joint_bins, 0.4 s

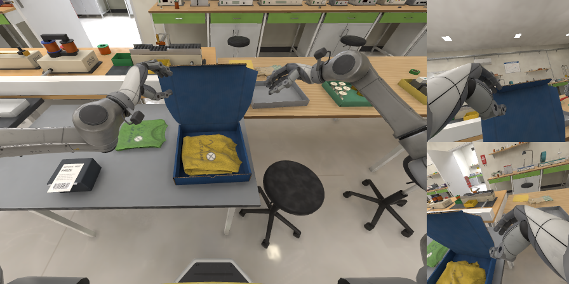R joints 44 57 -25 85 -91 54 -144, 709 -215 283, 1 73 -68, 100 -2 0, 39, tips 14 23 134, 25 78 135, 7 78 135, -11 80 132. L joints 57 76 -76 132 -34 -51 138, 609 141 355, 66 -55 -50, -65 -9 -76, 38, tips 14 -24 134, 25 -78 135, 6 -79 136, -11 -79 131. Torso joints 729. Base. Head 0 49. Camera 134 0 625, 66 0 -75, 0 -100 0

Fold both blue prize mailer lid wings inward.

124 125 133 126 134 122 128 98 128 128 128 128 128 128 128 128 128 128 128 128 123 147 137 130 164 144 149 98 128 128 128 128 128 128 128 128 128 128 128 128 128 128 128 128 128 128
